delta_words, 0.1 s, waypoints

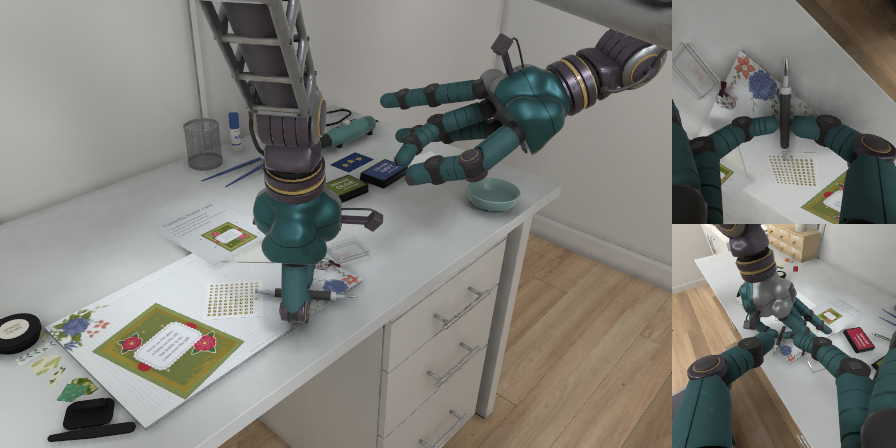R 125 398 825, -89 42 -17, -19 -1 98, 28, tips 0 -29 232, 37 162 209, 0 27 235, -37 162 209. L -50 618 782, 2 98 21, -9 21 -97, 18, tips 0 25 207, 37 -160 211, 0 -21 211, -37 -160 211. Camera 1391, 0 52 85, 100 0 0

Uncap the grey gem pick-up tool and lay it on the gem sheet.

R away 1 close 1t500500501i500503497m500500500r500503497 L right 1 down 4 away 2 tipaway 1 close 5t500497501i500495495m500503500r500495495
